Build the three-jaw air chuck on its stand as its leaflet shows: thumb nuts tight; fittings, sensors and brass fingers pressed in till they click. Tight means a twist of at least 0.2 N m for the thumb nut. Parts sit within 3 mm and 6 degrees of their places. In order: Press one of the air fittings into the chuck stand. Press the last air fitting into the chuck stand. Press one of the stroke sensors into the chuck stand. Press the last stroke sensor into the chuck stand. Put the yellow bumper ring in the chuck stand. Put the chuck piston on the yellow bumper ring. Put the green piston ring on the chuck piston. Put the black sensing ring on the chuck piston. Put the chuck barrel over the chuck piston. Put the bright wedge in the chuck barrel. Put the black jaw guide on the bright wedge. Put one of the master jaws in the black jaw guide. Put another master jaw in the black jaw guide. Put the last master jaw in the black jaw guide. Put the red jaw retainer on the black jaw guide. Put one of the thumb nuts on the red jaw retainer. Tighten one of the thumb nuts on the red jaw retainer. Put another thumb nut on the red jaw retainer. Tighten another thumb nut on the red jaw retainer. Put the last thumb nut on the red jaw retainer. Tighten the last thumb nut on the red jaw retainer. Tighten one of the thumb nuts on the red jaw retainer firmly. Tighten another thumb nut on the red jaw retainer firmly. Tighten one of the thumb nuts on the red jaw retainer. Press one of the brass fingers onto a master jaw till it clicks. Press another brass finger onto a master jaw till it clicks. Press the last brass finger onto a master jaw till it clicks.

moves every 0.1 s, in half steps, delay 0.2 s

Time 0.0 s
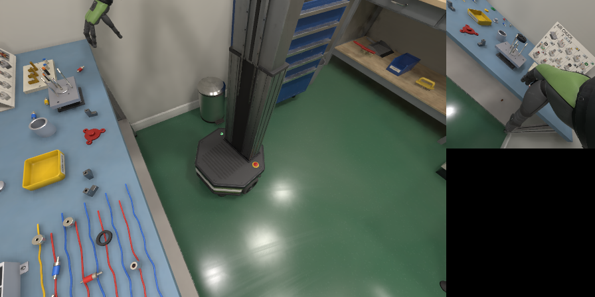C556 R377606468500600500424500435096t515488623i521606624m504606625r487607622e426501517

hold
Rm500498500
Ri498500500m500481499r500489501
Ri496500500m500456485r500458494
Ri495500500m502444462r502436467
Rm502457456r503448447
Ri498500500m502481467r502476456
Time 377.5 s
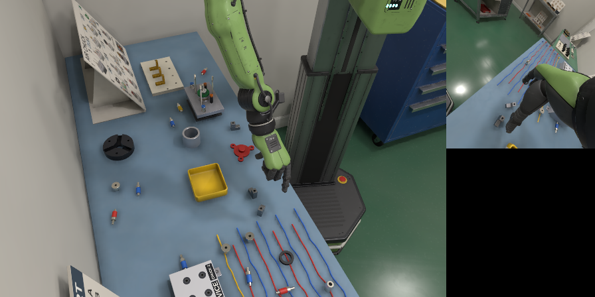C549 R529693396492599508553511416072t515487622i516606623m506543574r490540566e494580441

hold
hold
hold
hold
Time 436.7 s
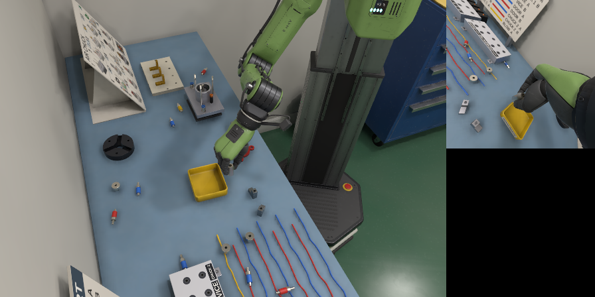C549 R501690404493600502423496437005t516533624i516561625m507545563r490543556e518672489

R514456570494516504500
R514462560496514504500
R514470548496510502500
R508482526498506502500
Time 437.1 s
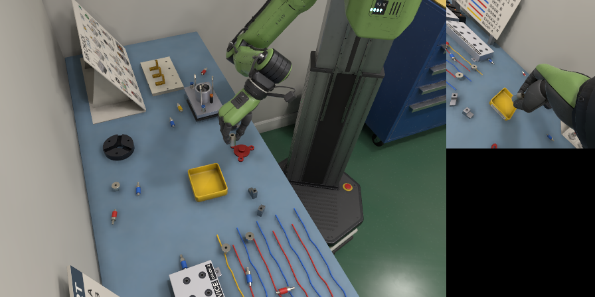C549 R503679420489599497415489449005t516533624i516561625m507545563r490543556e510666499

R502494508
hold
hold
hold
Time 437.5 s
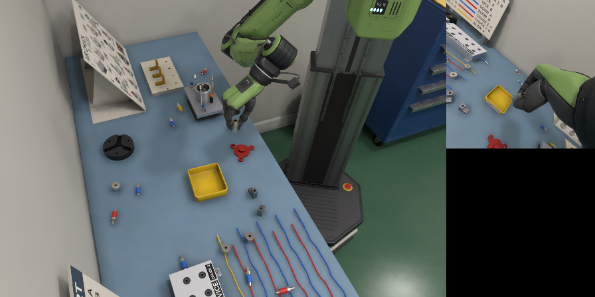C549 R504676425487599496413487452005t516533624i516561625m507545563r490543556e508665501

hold
B500500493
B500500480
B500500464
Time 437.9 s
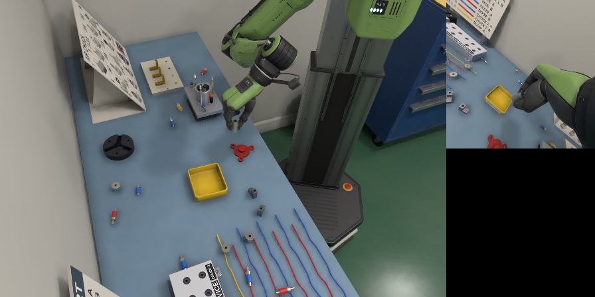C549 R504676425488599496413487452005t516533624i516561625m507545563r490543556e508665501

R500500504 B500500450
B500500439
B500500432
B500500427
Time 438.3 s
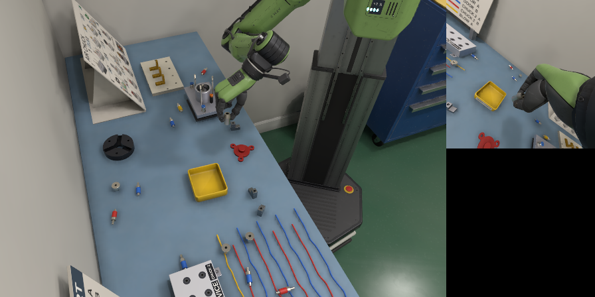C549 R497676435487599498409487460005t516533624i516561625m507545563r490543556e509665511

B500500425
B500500426
B500500432
R500498500500502500500 B500500439
